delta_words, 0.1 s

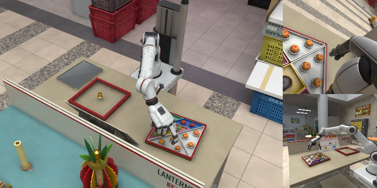R 149 1246 1111, 0 100 0, 69 0 -72, 136, tips 21 -14 176, 33 148 177, 9 148 178, -14 57 94, -30 56 84. Base. Camera 1348, 2 66 75, 100 -2 0

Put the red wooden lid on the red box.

R left 12 away 11 cw 1 close 19t500514501i500488501m500488500r500500500l500500500 B500500500
